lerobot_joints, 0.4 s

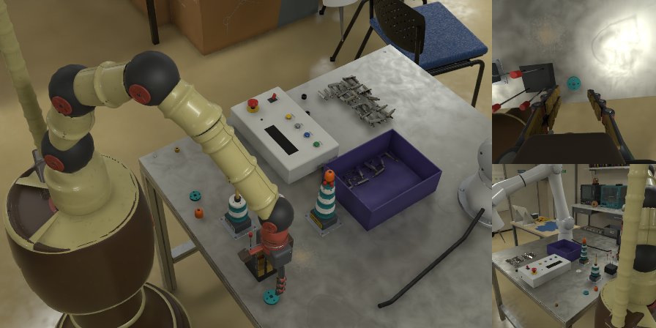R joints 45 19 34 91 0 36 -53, 422 -394 104, 0 1 -100, 12 -99 -1, 60. Torso joints 252. Base. Camera 39 -1154 1498, 25 62 -74, 92 -39 -1
{"j1.pos": 45.3, "j2.pos": 19.3, "j3.pos": 34.1, "j4.pos": 90.7, "j5.pos": 0.5, "j6.pos": 36.2, "j7.pos": -52.9, "grip.pos": 45, "t1.pos": 251.8, "forward.pos": 0.0, "left.pos": 0.0, "turn_left.pos": 0.0}

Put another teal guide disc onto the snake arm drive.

{"j1.pos": 45.2, "j2.pos": 24.6, "j3.pos": 37.0, "j4.pos": 88.6, "j5.pos": -0.1, "j6.pos": 29.5, "j7.pos": -53.0, "grip.pos": 45, "t1.pos": 251.8, "forward.pos": 0.0, "left.pos": 0.0, "turn_left.pos": 0.0}
